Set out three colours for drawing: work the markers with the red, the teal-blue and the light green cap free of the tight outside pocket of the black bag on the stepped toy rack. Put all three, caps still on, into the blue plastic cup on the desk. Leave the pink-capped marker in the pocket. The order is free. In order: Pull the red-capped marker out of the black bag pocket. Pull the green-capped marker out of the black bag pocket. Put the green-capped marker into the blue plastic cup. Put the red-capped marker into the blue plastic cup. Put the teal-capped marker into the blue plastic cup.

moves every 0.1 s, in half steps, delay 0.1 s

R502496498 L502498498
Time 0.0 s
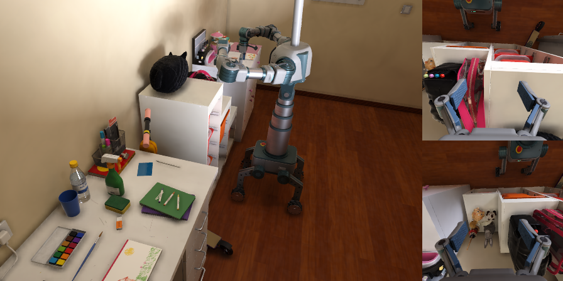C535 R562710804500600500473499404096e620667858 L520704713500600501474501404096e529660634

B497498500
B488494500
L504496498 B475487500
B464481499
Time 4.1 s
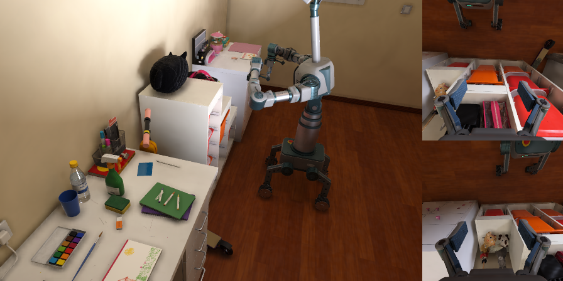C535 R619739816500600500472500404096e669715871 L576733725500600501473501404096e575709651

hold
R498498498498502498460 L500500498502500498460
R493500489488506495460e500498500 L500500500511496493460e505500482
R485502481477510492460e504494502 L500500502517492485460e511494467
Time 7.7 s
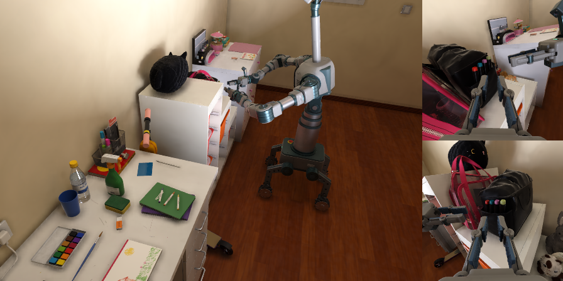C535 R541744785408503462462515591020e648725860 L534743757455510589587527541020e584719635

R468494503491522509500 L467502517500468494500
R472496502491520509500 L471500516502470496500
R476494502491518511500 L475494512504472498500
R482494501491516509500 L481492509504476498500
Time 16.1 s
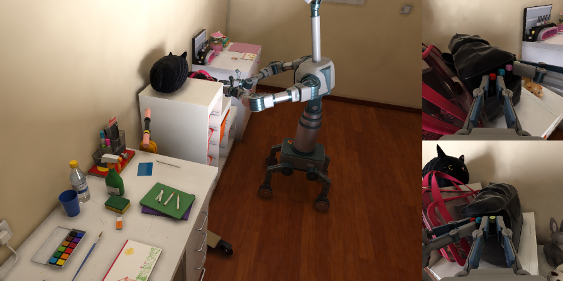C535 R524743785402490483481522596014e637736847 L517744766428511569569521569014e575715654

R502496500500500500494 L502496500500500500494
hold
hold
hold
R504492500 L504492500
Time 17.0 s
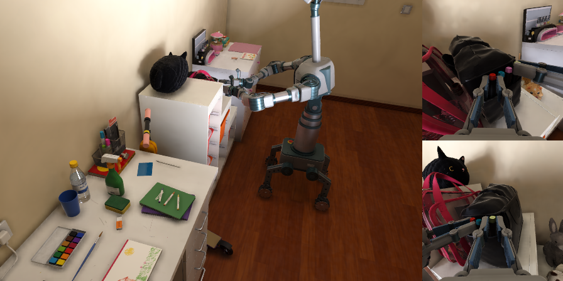C535 R525741785402490483482522596014e637735848 L518742766428512569569521569014e575714654

R504484502 L504484502e495486508
R502484502 L504484502
R502484502 L504482502
R504484502 L502482502
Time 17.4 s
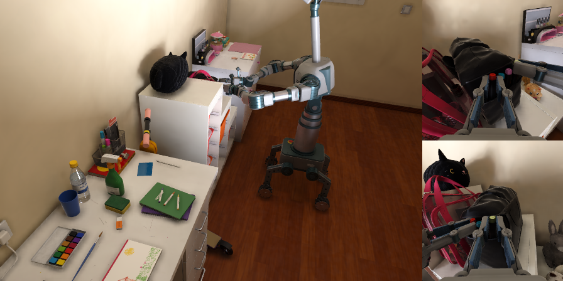C535 R525739786402490483481522596014e637734849 L518740767428512569569521569014e575711655

R504484500 L504482502
R504486502 L504484502
R504486502 L502484500
R502486502 L502486502
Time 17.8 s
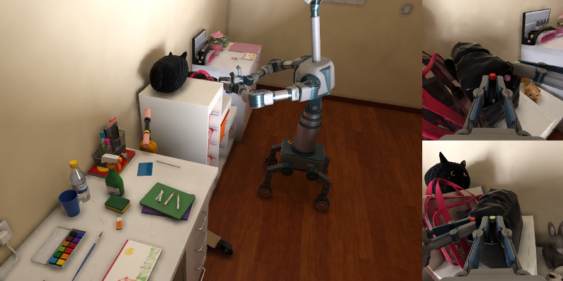C535 R525736787402490483481522596014e637732850 L519737767428512569569521569014e574709655

R502484502 L502486502
R504486502 L502486502
R504486502 L502486502
R504484502 L504486502
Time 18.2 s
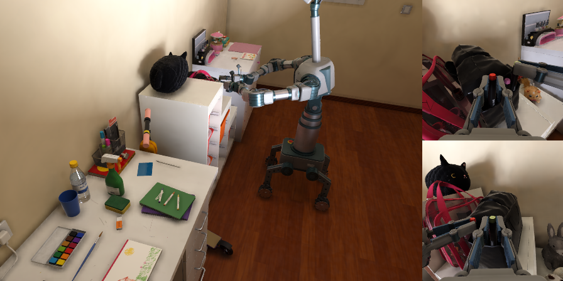C535 R526734787402490483481522596014e637731851 L519735768428511569569521569014e574707655

R504484502 L504486502
R502486500 L504486502
R502486500 L502486502
R502488500 L502488500
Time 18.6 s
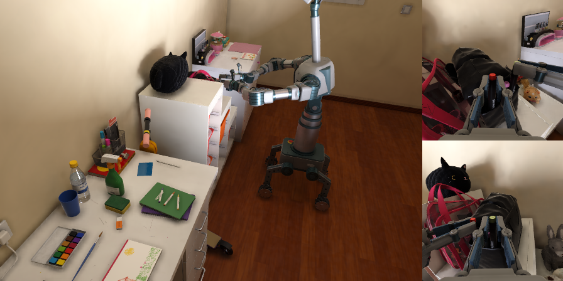C535 R526732788402490483481522596014e638729852 L519733768428512569569521569014e574706655

hold
hold
hold
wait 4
R506468506e498478506 L504468504
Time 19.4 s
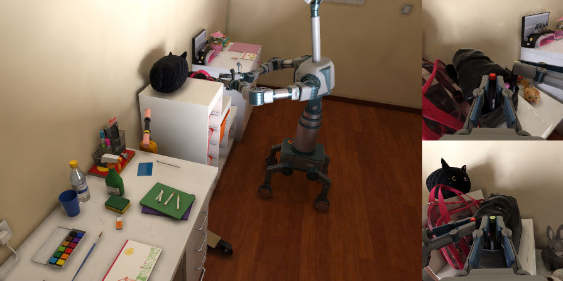C535 R526731788402490483481522596014e638729852 L519732768428511569569521569014e574705655

R507438515e499458514 L505438512
R509416519e501448518 L507418519
R513418519502500500500e505450518 L511422515
R529424518504504494500e512436525 L529438494502500498500
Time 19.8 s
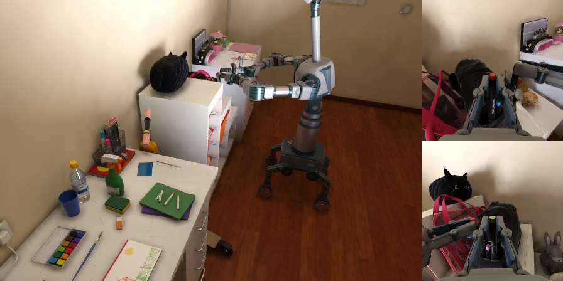C535 R527718791402490483481522596014e638721855 L520719771428511569569521569014e574698657

R551432516509506489500 L551458470506502494500
R573442514514508481500 L568478449511502493500
R583450513516510477500 L575492438513504493500
R589456513516510475500 L579500434513504493500
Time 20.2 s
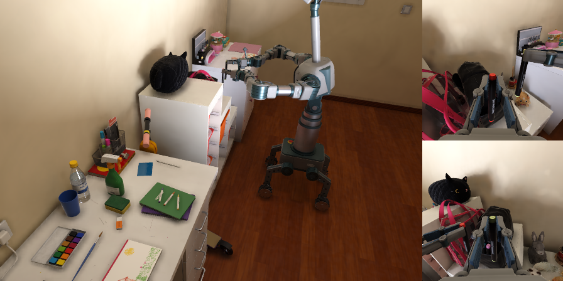C535 R539705795401501488488516598014e644706862 L531712764430511570571515569014e576692650

R589456513516510475500 L577502434513504493500
R591456513516510473500 L577502436513504493500
R587458513516510475500 L575500438513502493500
R571464510514508479500 L562500447508502495500e534512447
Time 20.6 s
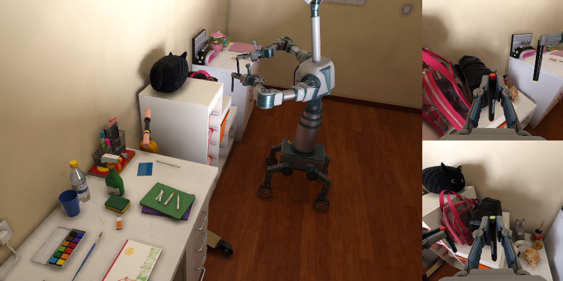C535 R558696798402520496497506600014e654691866 L547713750432508573573505568014e583697634

R552474508511508485500 L545500461506502494500e527506462
R528486504 L526500480
hold
R500496500
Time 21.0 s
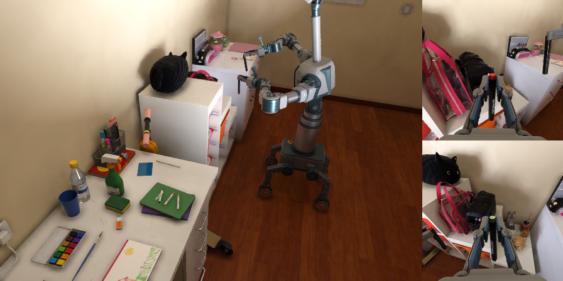C535 R568692799404529502502500600014e660683867 L556714743433507574574500567014e589699625

R500496500500500500500
hold
hold
hold
B500501500
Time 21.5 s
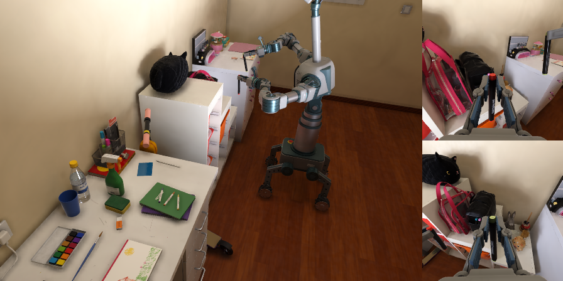C535 R567692799404529502502500600014e659683867 L555714744433507574574500567014e589699625

B500505500
B500510500
B500515500
B500520500
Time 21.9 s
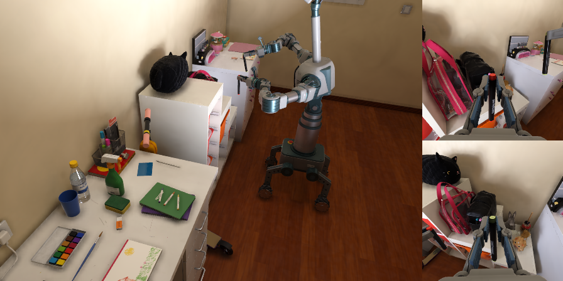C535 R567692798404529502502500600014e659683865 L555714742433508574574500567014e588699623

B501524500
B501528500
B500533501
B500537501
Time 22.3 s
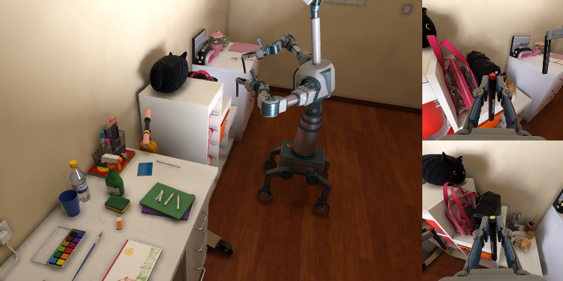C535 R563692786404529502502500600014e655683855 L551714731433508574574500567014e586699613

B500541500
R502496496 B501545500
B501549500
B501552501
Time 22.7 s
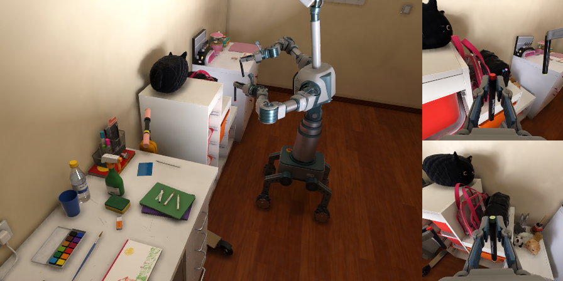C535 R558692769404529502502500600014e650683839 L546714713433508574574500567014e581699596

B500556501
B500560501
B501562500
B501565500
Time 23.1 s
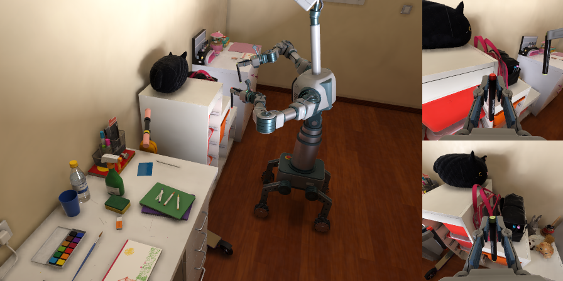C535 R551692745404529501501500600014e643683816 L539714689433508573574500568014e575699573

B501567501
B501569501
B501571501
B501573501
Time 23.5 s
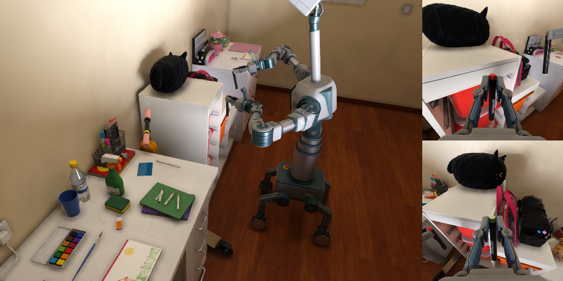C535 R543692716404529501501500600014e635683788 L531714661432508573574500568014e566699545

B501574501
B501575501
B500576501
B501576500
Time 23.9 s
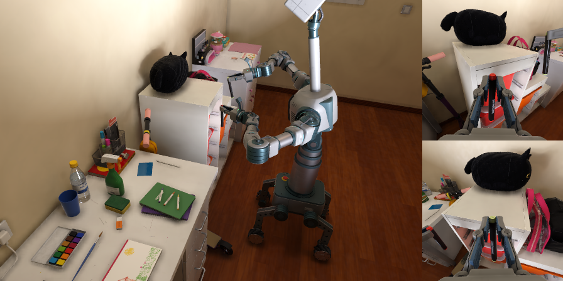C535 R533692685404529501501500600014e626683757 L522714629432508573573500568014e558699514

B501575500
B501575501
B501575501
B501574501
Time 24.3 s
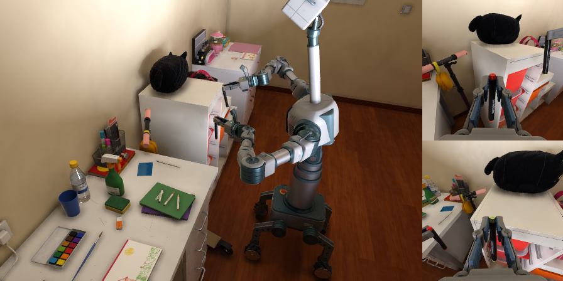C535 R524692653404529501501500600014e617683726 L513714598432508573573500568014e549699483

B501573501
B501571501
B501570501
B500567501
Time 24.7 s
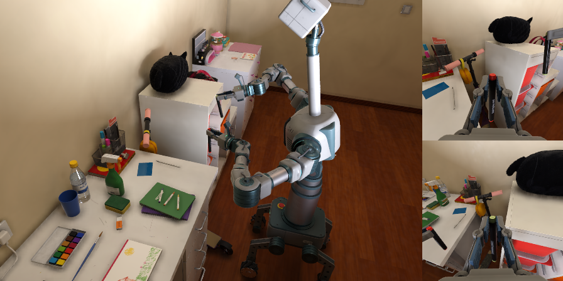C535 R515692622404529501500500600014e608683695 L504714567432507573573500568014e540699452

B500565500
B501562500
B501559501
B501556501
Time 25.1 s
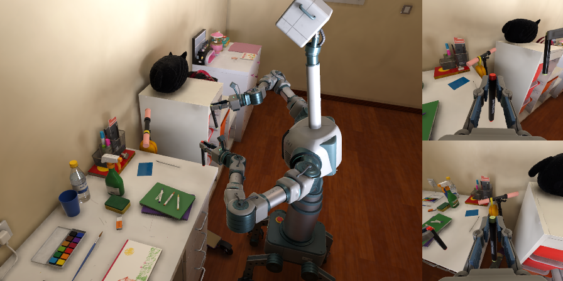C535 R508692595404529501500499600014e600683668 L497714540432507573573500568014e533699425

B500553501
B500550500
B501546500
B501542500
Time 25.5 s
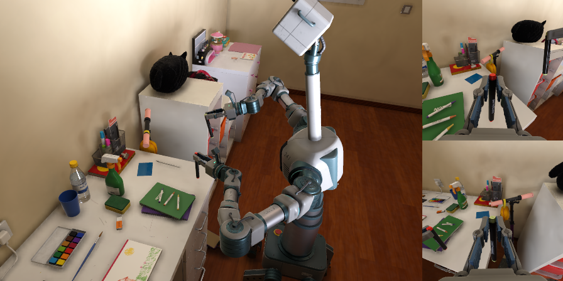C535 R502692573404529500500499600014e594683646 L491714518432507573573500568014e527699402

B500538501
B500533501
B501528500
B501524500
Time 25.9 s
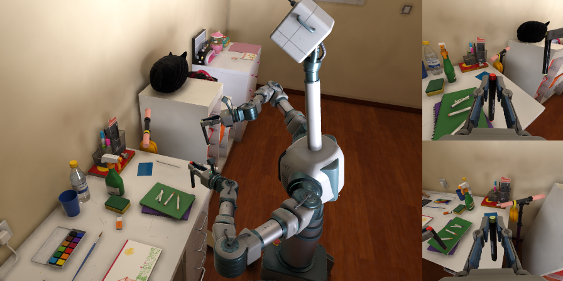C535 R497692558404529500500499600014e589683630 L486714502432507573573500569014e522699386

B500520500
B500515500
B500510500
B500505500
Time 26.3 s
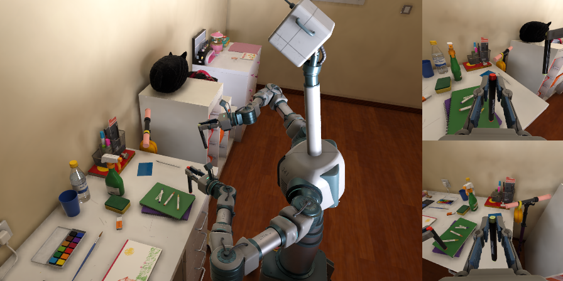C535 R495692550404529500500499600014e587683621 L484714495432507573573500569014e520699378

B501504500
B504509500
B509519500
B514529500
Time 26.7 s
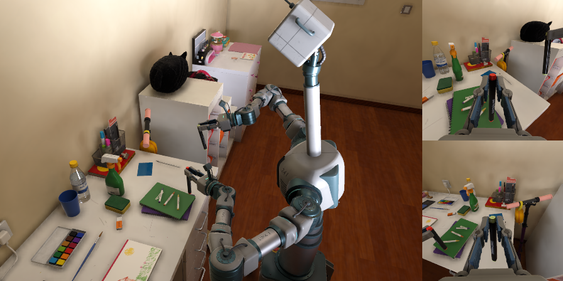C535 R494692549404528500500500600014e585683619 L483713494431508572573501569014e518699375

B519539499
B523546499
B526552499
B528556499
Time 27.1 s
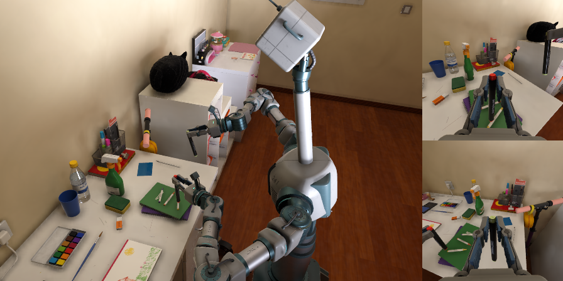C535 R481692534404529500500500600014e572682605 L470714478432508573573500569014e508700361

B529558499
B530559499
B530559499
B529557499
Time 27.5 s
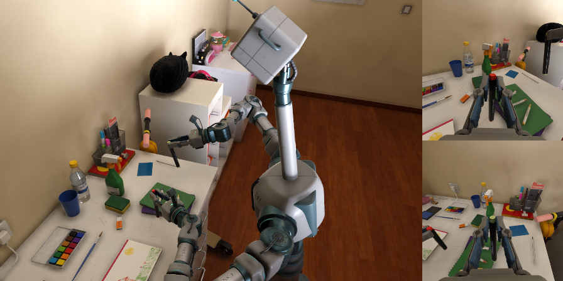C535 R462692512404529501500500600014e555683584 L451714457432507573573500568014e489699341

B527553499
B524548499
B520541499
B516533500
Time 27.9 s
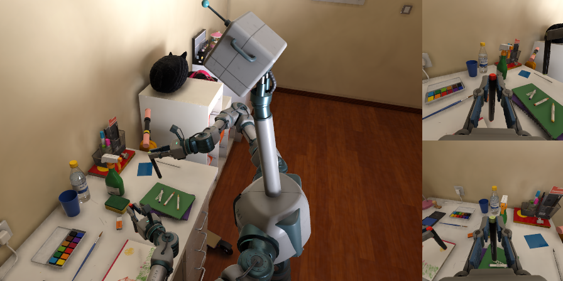C535 R445692494404529501501499600014e539683565 L434714438432507573573500568014e471699322

B511523500
B506513500
hold
hold
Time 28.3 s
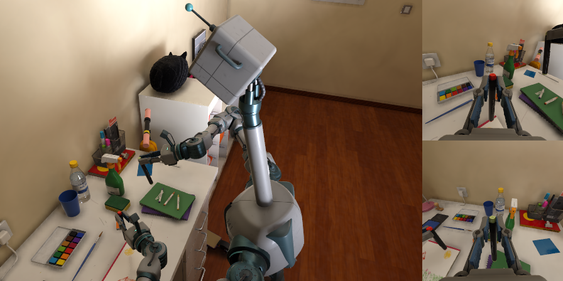C535 R439692486404529501501499600014e532683557 L428714431432507573573500568014e462699314

hold
hold
hold
hold
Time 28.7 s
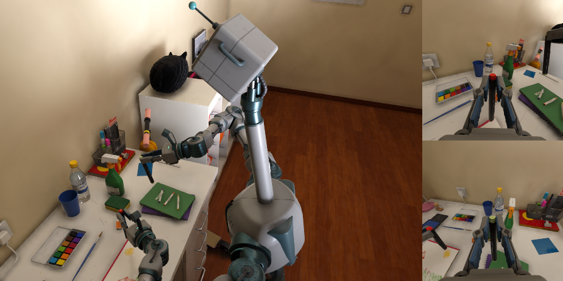C535 R440692488404529501501500600014e532683557 L428714433432508573573500568014e462699314

hold
hold
hold
R470502494500500502500
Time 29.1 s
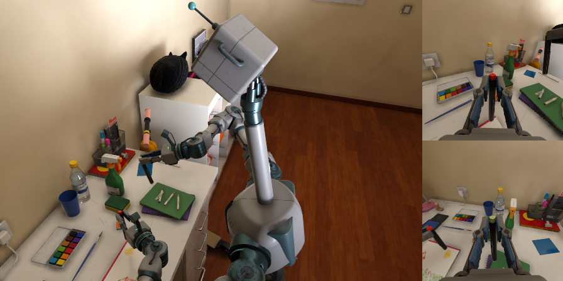C535 R440692487404529501501500600014e531683556 L428714432432507573573500568014e463699313

R435506487
R411510483500500504500
R405510483500500506500
R403510482500500506500
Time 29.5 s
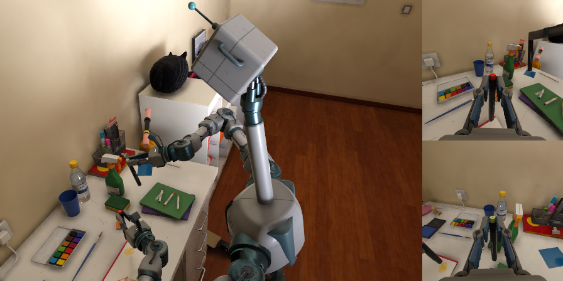C535 R425694485404527501501500600014e522684552 L428714432432508573573500568014e463699313

R401508480500500506500
R399510480500498506500e435514455
R399510482500498506500e438514451
R401510484500500506500e440512447
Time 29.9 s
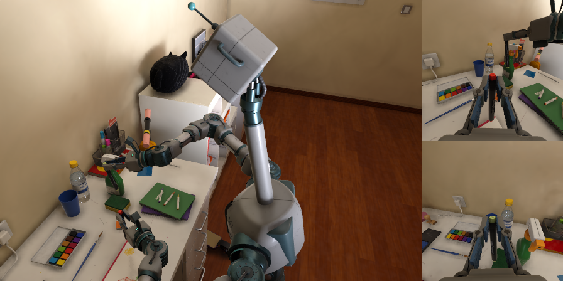C535 R403697481403524501501500600014e508687544 L428714432432508573573500568014e463699313

R403508484500500506500e440516443
R405510485
R405510489500500504500
R410506491
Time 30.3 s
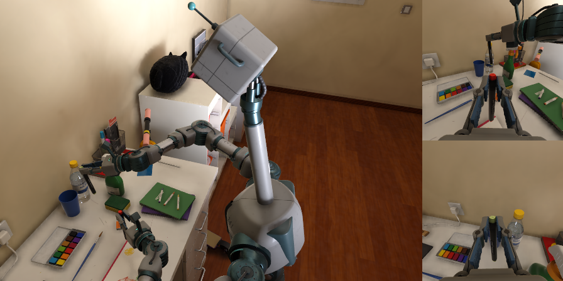C535 R381700478402521500501500600014e496689532 L428714432432508573573500568014e463699313

R416504493502500504500
R416504497
R418504500500500502500
R430502501
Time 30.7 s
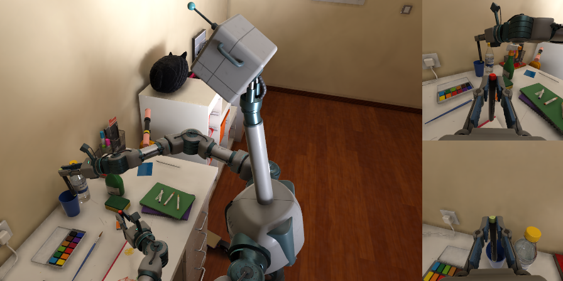C535 R361702477402520501500500600014e486692518 L428714432432507573573500568014e463699313

R448500502
R474498502
hold
hold
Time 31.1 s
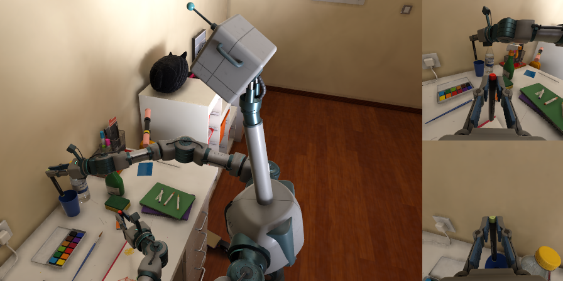C535 R351703476402519501501500600014e481693506 L428714431432507573573500568014e463699313

hold
R504496502
hold
hold
hold
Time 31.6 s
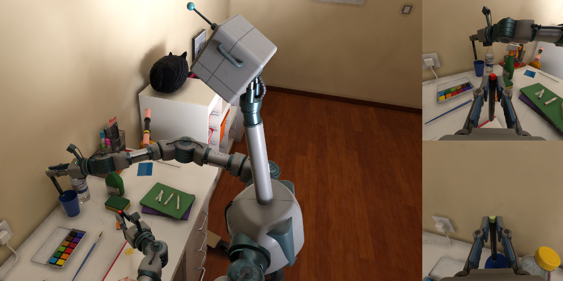C535 R351702477402519501501500600014e481693506 L428714432432507573573500568014e463699313

R506520498
R506546498
R508560501
R512560501
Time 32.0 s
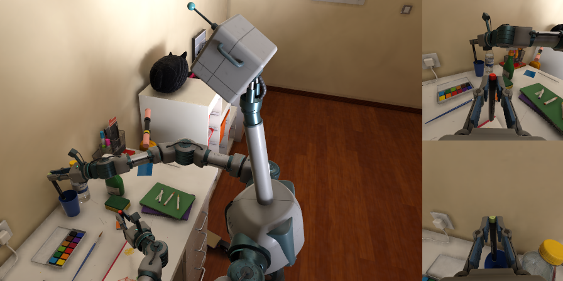C535 R352709476402519501501500600014e480696506 L428714432432507573573500568014e463699313

R516560499
R516558501
R514546501
R512534501
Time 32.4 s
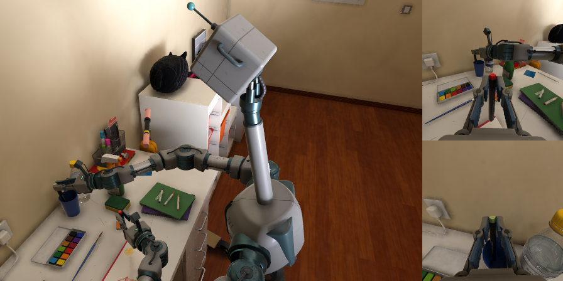C535 R354723476402519501501500600014e481705508 L428714432432507573573500568014e463699313

R510528501
R510522501
R506512500
R504502502
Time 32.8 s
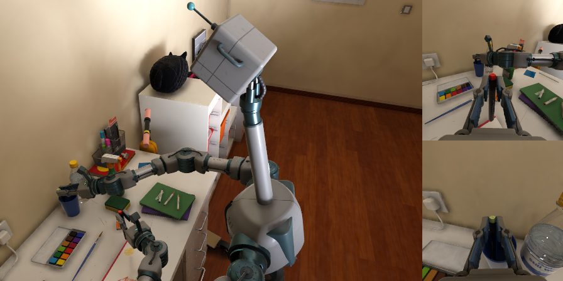C535 R355729476402519501501500600014e482710510 L428714432432507573573500568014e463699313

hold
hold
R504498502500500500513
hold
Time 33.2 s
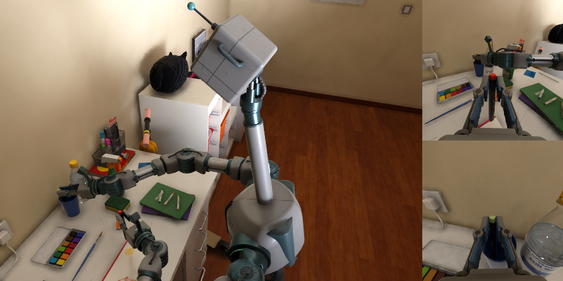C535 R355729476402519501500500600014e482710510 L428714432432507573573500568014e463699313

hold
hold
R508492501
R534484501
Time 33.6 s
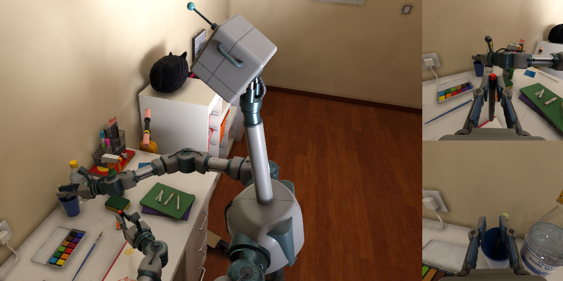C535 R356729476402519501501500600027e482710510 L428714432432507573573500568014e463699313

R564474501498500500492
R586466505
R594460507500500498500 L500496504
R595458513e543468568 L475490518498496500500
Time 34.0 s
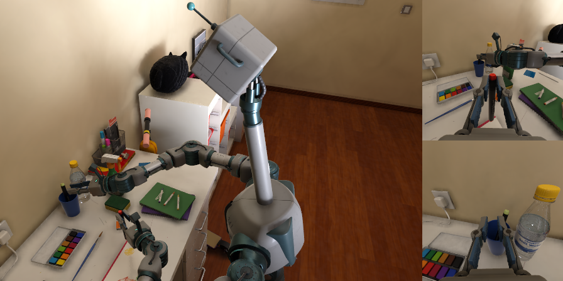C535 R369724477402519501501501600019e487709521 L428714432432507573573500568014e463699313

R595456515500500496500 L449482536498492498500
R595454519 L430478549496490496500
R593454519500500496500 L422476554496488498500
R593454519500500494500 L417472556496486498500
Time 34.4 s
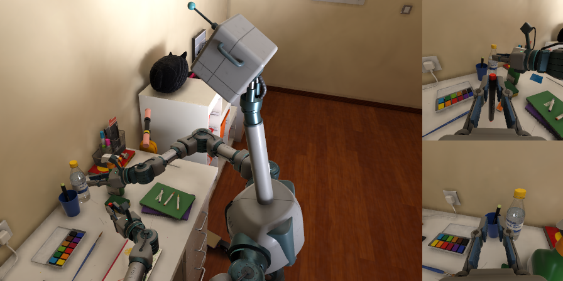C535 R389715480402521501501500600019e498702536 L416711439429510569570500572014e457696321

R595454519 L415472556496486498500
R595452519498500496500 L418472554496488496500e472472578
R593452517500500494500 L418474554496488496500e476472580
R593454517500500494500 L416474554496488498500e479476583
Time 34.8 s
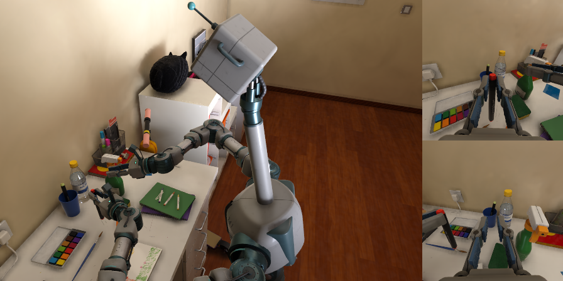C535 R409706484403525501501501600019e510696546 L398706451423514562563500578014e450691337

R595454517500500496500 L416474554498488498500e483480587
R593454517500500496500 L420476554498490498500
R589454517500500496500 L422482552498490500500
R575462514500500496500 L424488546498492500500
